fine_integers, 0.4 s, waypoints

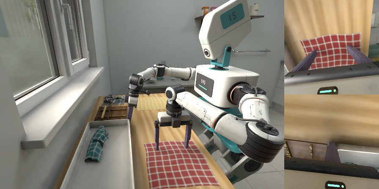R 583 -4 20, 21 4 -98, -2 100 3, 0. L 384 243 24, 0 0 -100, -100 -2 0, 126. Base. Camera 561 803 485, -7 -94 -34, -100 8 -1
58340,-377,2027,-231,29309,538,0,38444,24329,2369,22395,-22023,19,12593,0,0,0

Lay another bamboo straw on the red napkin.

59072,-390,3134,-322,29298,733,241,38441,24328,2372,22396,-22014,48,12593,0,0,2
